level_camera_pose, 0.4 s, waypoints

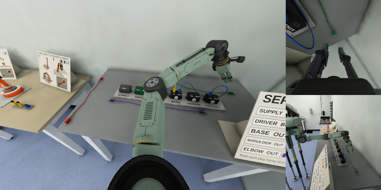R 528 344 510, 70 71 3, 35 -38 86, 30. Base. Camera 503, 0 70 72, 100 0 0
R632586377570571503535462586030 B500500500

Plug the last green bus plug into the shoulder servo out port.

R641599382582556491513497599030
